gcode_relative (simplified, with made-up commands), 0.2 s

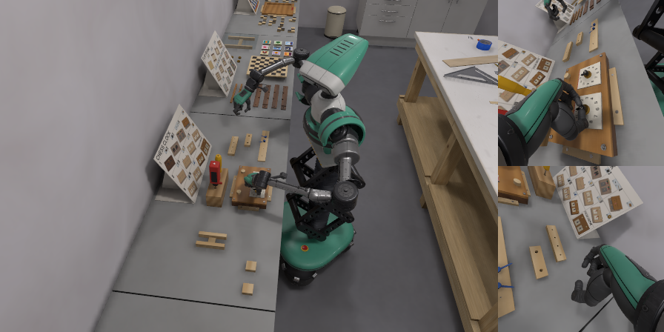R 389 -300 995, 1 -1 -100, 90 43 0, 16, tips 17 25 107, 17 69 108, 6 43 74, -10 41 66, -22 39 60. L 410 208 914, 1 -8 -100, -13 99 -8, 2, tips 17 -34 106, 19 -57 107, 7 -45 63, -10 -43 56, -22 -42 51. Base. Camera 661 1355 2155, -14 -72 -68, -98 18 1

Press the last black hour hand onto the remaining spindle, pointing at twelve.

T1 G91 G1 X0.0 Y0.0 Z0.0 A0.0 B0.0 C0.0 S16.3
T2 G91 G1 X0.0 Y0.0 Z-3.3 A0.0 B0.0 C0.0 S0.0
